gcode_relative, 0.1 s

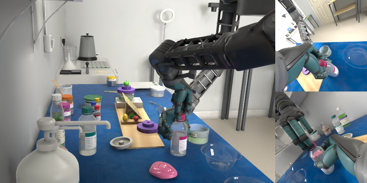R 315 52 75, -7 93 -35, 99 11 9, 43, tips 19 16 124, 22 75 125, 5 74 125, -12 70 121. L 314 61 137, 1 0 -100, 65 76 0, 25, tips 16 -29 125, 23 -68 125, 7 -70 125, -10 -43 56. Base. Camera 584 889 433, -15 -96 -25, -99 14 3

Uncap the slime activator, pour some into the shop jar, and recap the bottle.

T1 G91 G1 X-0.4 Y-0.1 Z-0.6 A0.0 B-0.3 C0.0 S28.8
T2 G91 G1 X0.0 Y-0.7 Z-0.4 A-0.2 B0.2 C-8.3 S10.0
T2 M100 (thumb) -1.0 -0.1 0.2
